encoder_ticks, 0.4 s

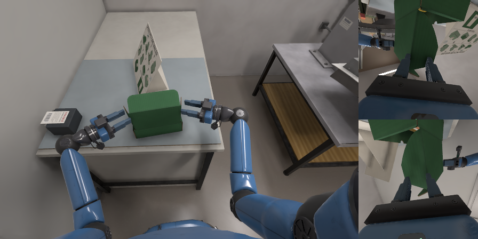R joints 11 10 98 79 -78 -76, 581 -97 198, 43 89 -12, -90 42 -11, 40. L joints 20 5 104 79 -79 -75, 560 162 196, 55 -83 -11, 83 54 10, 41. Torso joints 726. Base. Camera 102 -9 763, 59 -7 -80, -12 -99 0
2177,2162,3166,2945,1156,1186,40,2277,2105,3233,2950,1144,1197,41,726,0,0,2048

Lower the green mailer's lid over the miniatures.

2130,2253,3081,2857,1122,1413,45,2227,2197,3156,2862,1109,1427,45,726,0,0,2048
